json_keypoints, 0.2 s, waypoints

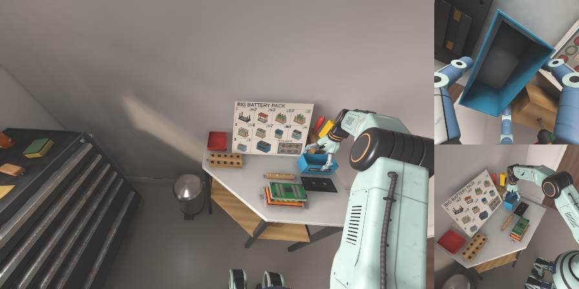R 571 -284 71, 0 0 -100, 100 1 0, 112, tips 0 -65 147, 55 32 146, -55 32 146. Base. Camera 54 215 682, 69 5 -72, 7 -100 0
{"arm": {"points": [571.4, -284.2, 190.6, 505.4, -284.3, 70.6, 637.4, -283.5, 70.6], "thumb": [0.0, -65.1, 146.5], "index": [54.6, 31.8, 146.4], "middle": [-55.2, 31.9, 146.5]}, "base": [0.0, 0.0, 0.000]}

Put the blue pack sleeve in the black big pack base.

{"arm": {"points": [571.5, -284.3, 190.9, 509.4, -284.5, 70.9, 633.5, -283.7, 70.9], "thumb": [0.0, -62.1, 146.5], "index": [49.6, 28.8, 146.4], "middle": [-50.2, 28.9, 146.5]}}
